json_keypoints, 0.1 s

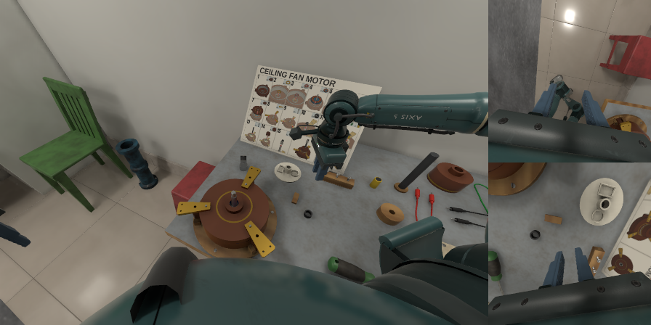R 375 -345 99, -2 -5 -100, 95 -32 -1, 21. L 331 328 181, 1 0 -100, 70 -71 1, 46. Base. Head -18 46. Camera 106 -26 507, 66 -22 -72, -32 -95 0
{"right": {"points": [377.7, -339.4, 219.0, 355.7, -338.5, 99.3, 394.3, -351.7, 99.1]}, "left": {"points": [330.0, 327.9, 301.5, 354.0, 304.0, 181.7, 307.3, 351.2, 181.3]}, "base": [0.0, 0.0, 0.000], "head": [-0.321, 0.798]}

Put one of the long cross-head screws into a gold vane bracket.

{"right": {"points": [393.5, -380.9, 216.1, 372.4, -380.8, 96.3, 412.7, -387.0, 96.1]}, "left": {"points": [330.3, 327.7, 301.7, 354.3, 303.8, 181.9, 307.6, 351.0, 181.5]}, "base": [-0.1, -0.1, 0.000]}
